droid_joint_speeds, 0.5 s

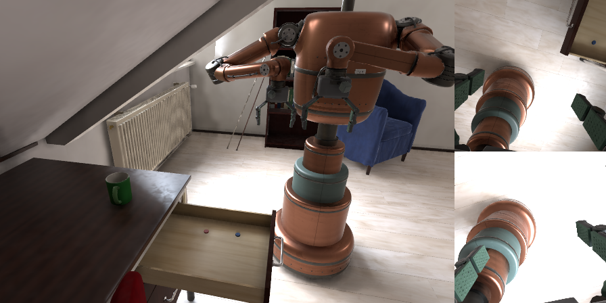R joints 4 64 -20 143 -118 101 -123, 225 -273 322, -2 0 -100, 0 -100 0, 138. L joints 75 19 -64 100 76 -100 91, 503 -89 414, 0 0 -100, 0 -100 0, 138. Torso joints 475. Camera 1453 -246 742, -89 -18 -42, -20 98 1

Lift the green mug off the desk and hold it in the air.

[0.02, -0.01, -0.02, 0.00, -0.02, 0.02, 0.01, 0.00, -0.01, 0.00, 0.02, 0.04, -0.03, -0.03, 0.03, 0.00, -0.089]
